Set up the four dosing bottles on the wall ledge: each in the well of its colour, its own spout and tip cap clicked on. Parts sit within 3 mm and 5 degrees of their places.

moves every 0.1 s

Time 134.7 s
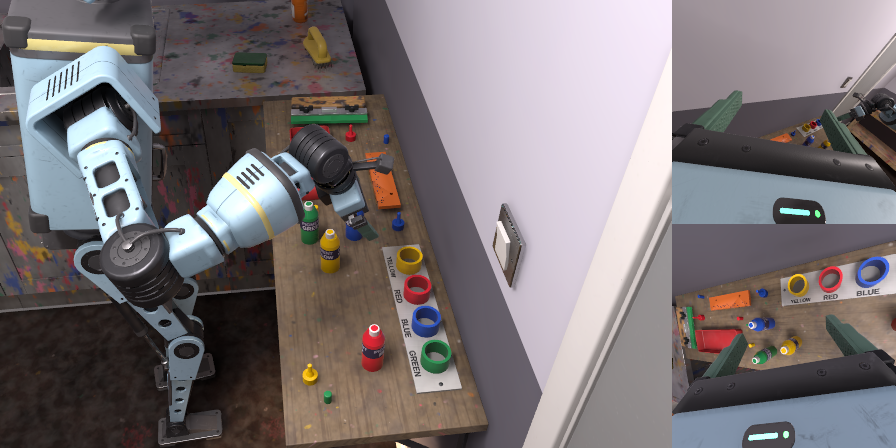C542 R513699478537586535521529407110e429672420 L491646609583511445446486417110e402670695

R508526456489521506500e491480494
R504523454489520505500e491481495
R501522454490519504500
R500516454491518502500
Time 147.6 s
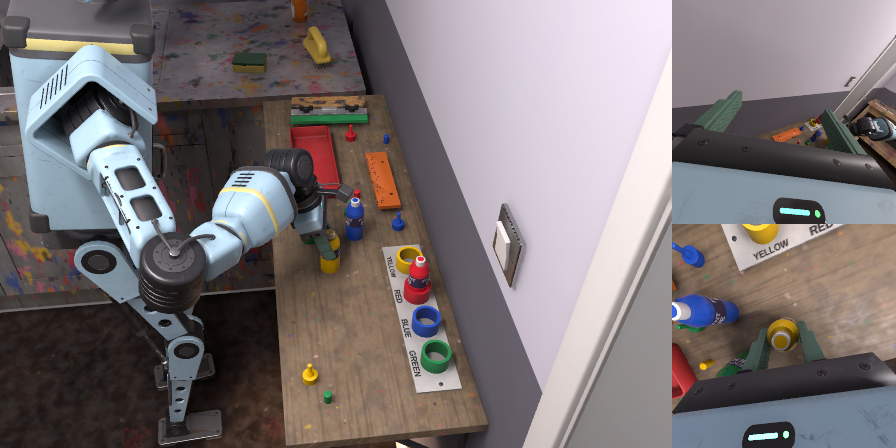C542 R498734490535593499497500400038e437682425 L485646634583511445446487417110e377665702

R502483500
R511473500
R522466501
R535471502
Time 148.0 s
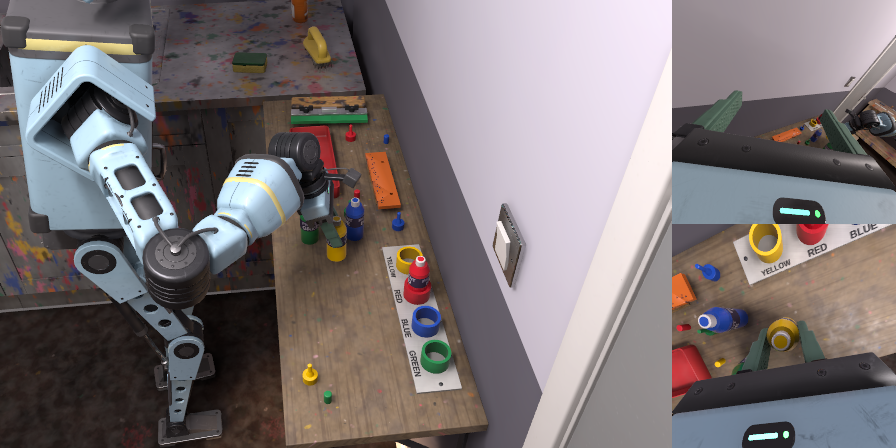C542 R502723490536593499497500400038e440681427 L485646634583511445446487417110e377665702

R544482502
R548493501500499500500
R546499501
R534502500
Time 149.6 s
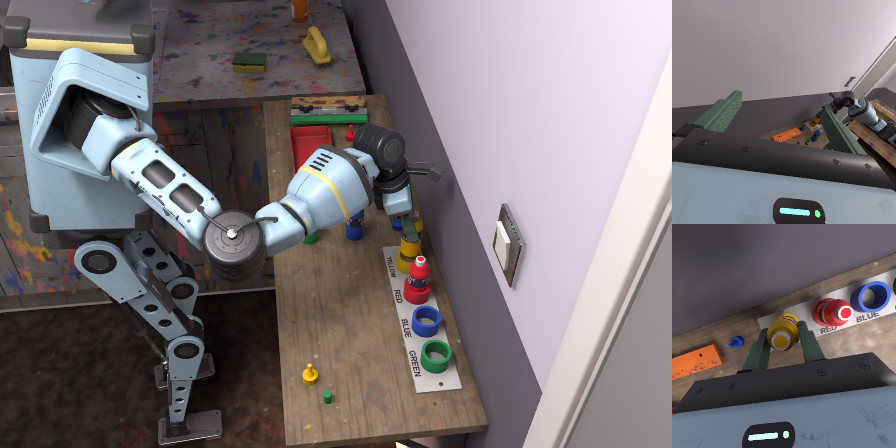C542 R538722489535594499498500400038e458688445 L485646634583511445446487417110e377665702

R500509500
R500508500
R500508500
R500510500
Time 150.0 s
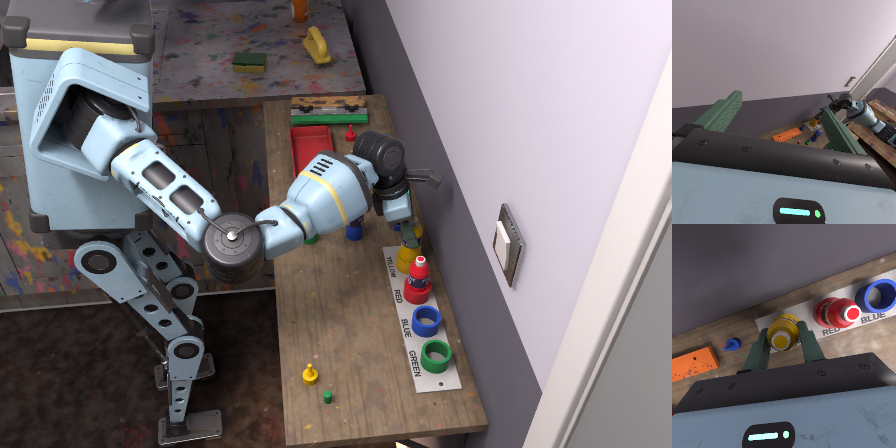C542 R538726489536593499498500400038e458689445 L485646634583511445446487417110e377665702

R499512500
R499513500
R500511500
R500508500
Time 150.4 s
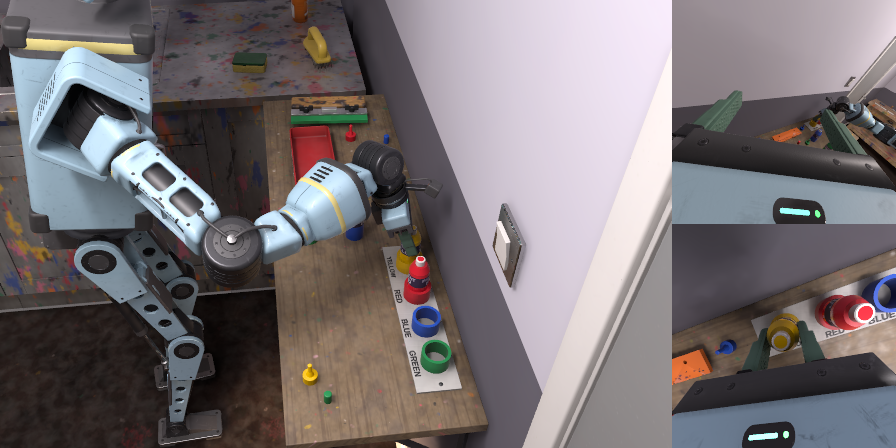C542 R538731489536593499498500400038e457691445 L485646634583511445446487417110e377665702

R500504500
hold
hold
R500501500500500500515
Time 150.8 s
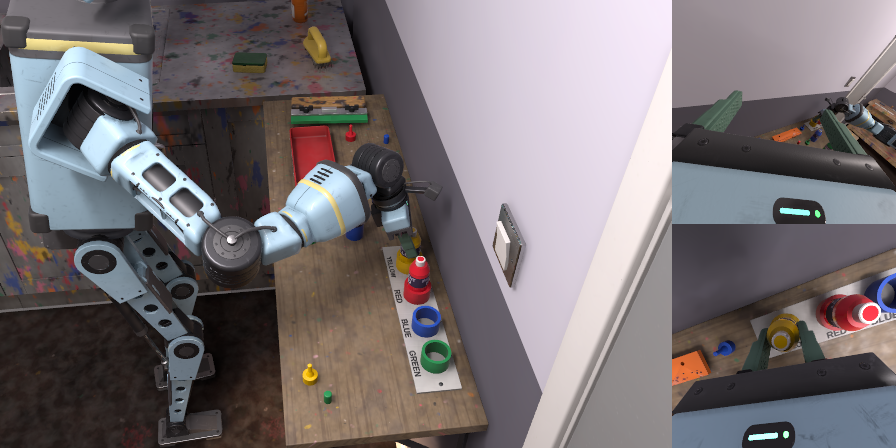C542 R538732489536593499498500400038e457691445 L485646634583511445446487417110e377665702

hold
hold
hold
R496497500
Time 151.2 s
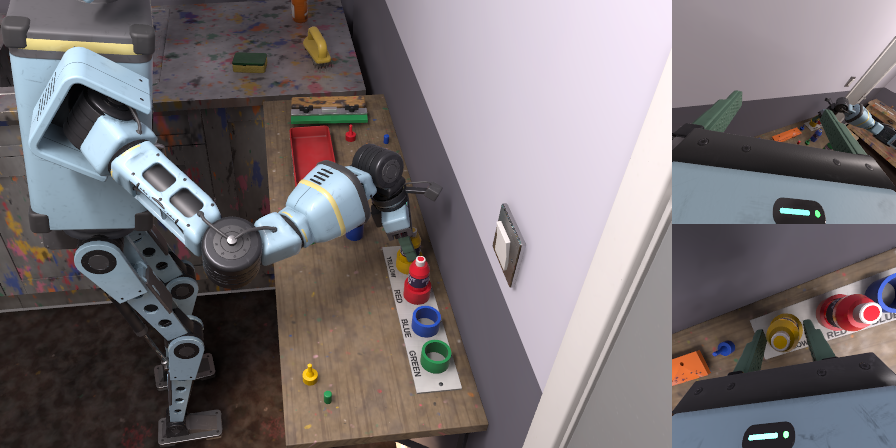C542 R538732489536593499498500400053e456691445 L485646634583511445446487417110e377665702

R490493500
R479486502500499500500
R466480505500498501500
R456478509500497501508
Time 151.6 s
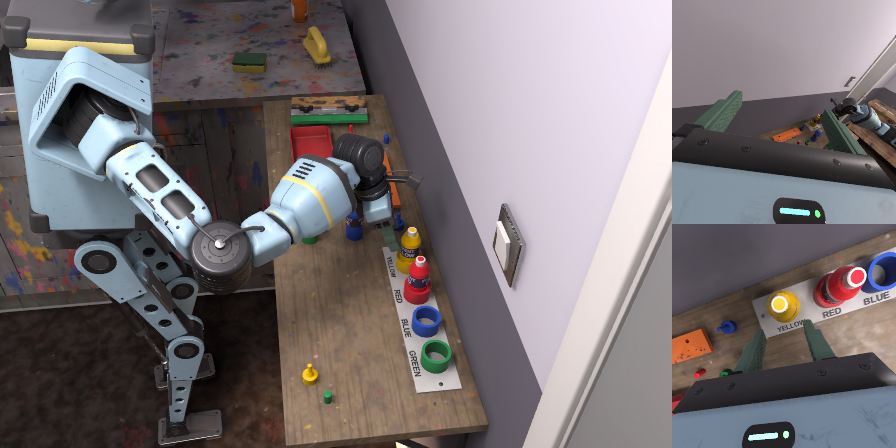C542 R529727490536593500499500400053e453689440 L485646634583511445446487417110e377665702

R452480513500496502500
R451481516500495502500
R451483518500494503500
R451485520500494503500
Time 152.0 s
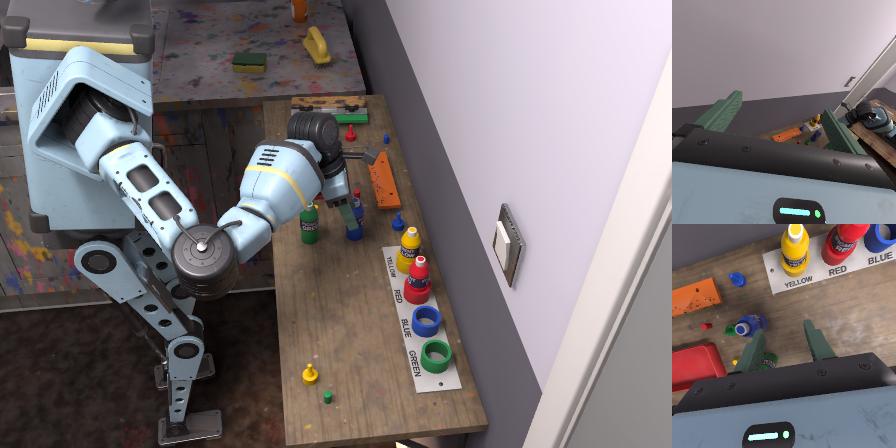C542 R505718498533594502508500400060e448685434 L485646634583511445446487417110e377665702

R451486522500495502500
R451488522500495502500e503496501
R452492522500495502500
R463499518500496502500
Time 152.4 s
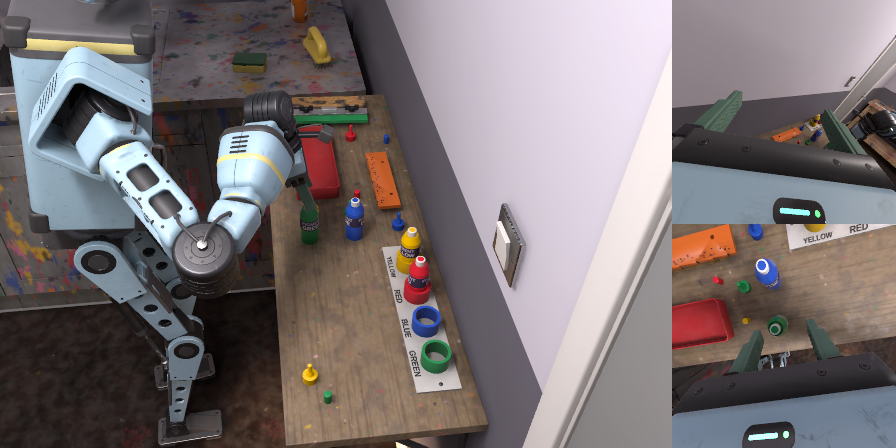C542 R485714508531595504515500401061e449684434 L485646634583511445446487417110e377665702

R480507513
R493510507
hold
hold
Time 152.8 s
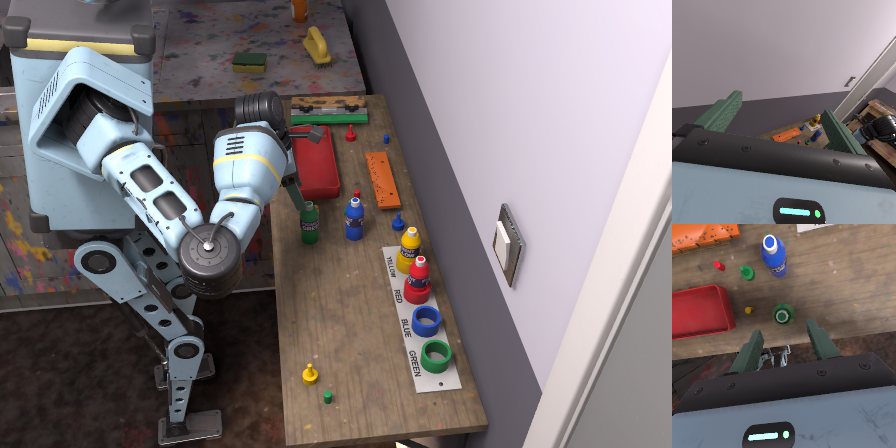C542 R482716510530595505516500401061e450687436 L485646634583511445446487417110e377665702

hold
R501504500
R503510501
R506519501
R508526502
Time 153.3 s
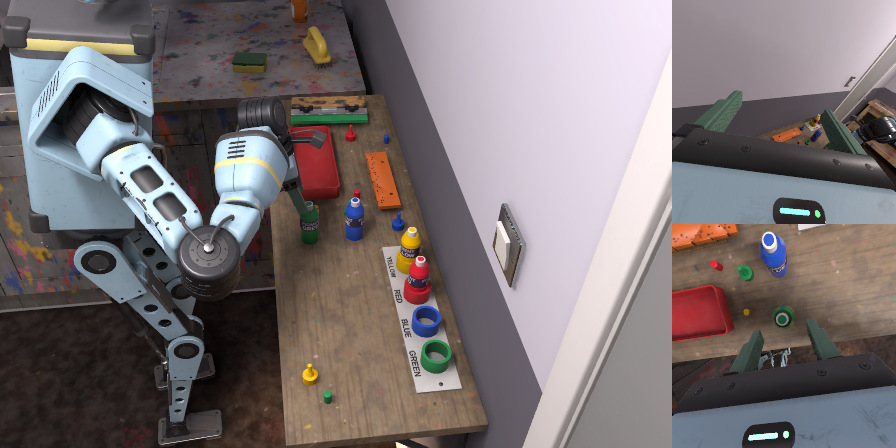C542 R482719510530595505516500401061e449688436 L485646634583511445446487417110e377665702

R508529502
R508528502
R506521501500500500500
R504514500
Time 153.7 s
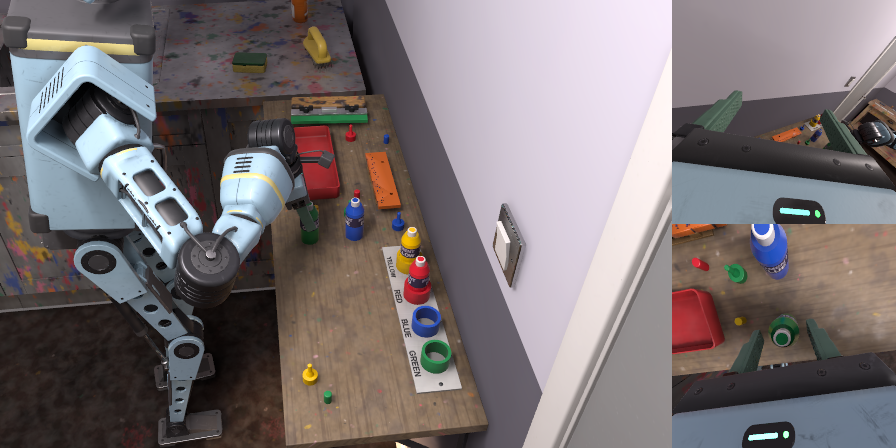C542 R486732511529595505516500401061e447693436 L485646634583511445446487417110e377665702

R502506500
hold
hold
R500500500500500500474
hold
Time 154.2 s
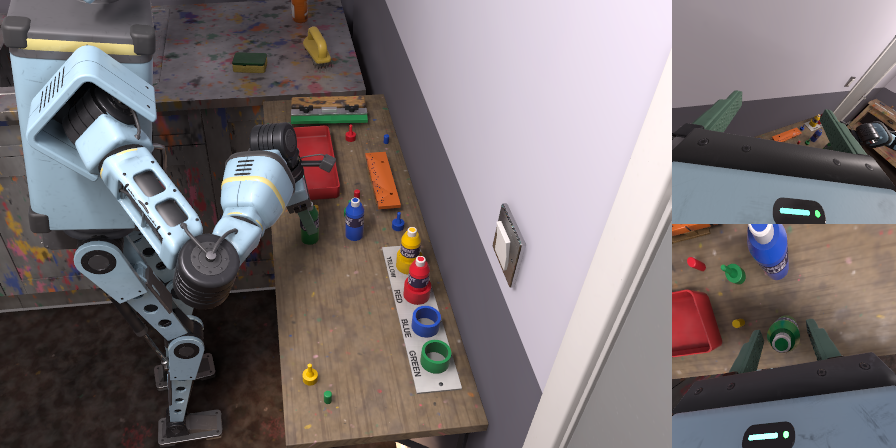C542 R487734511530595505516500401060e447693436 L485646634583511445446487417110e377665702

hold
hold
hold
hold
R500495500
